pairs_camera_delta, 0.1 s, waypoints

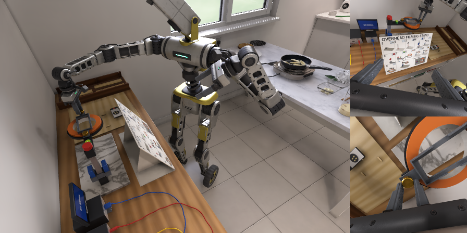R -503 -33 1002, 6 77 64, 9 63 -77, 24. L 95 -119 768, -77 43 48, 6 -70 72, 110. Base. Camera 849, -5 -77 -64

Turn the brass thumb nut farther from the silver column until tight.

R: position x=+3 y=+3 z=-2 rotation rx=+1.6 ry=+21.9 rz=+18.2 grip=-24 | L: position x=+0 y=+1 z=+0 rotation rx=+0.1 ry=+0.0 rz=+0.0 | base forward=+0 left=+0 turn_left=+0.0
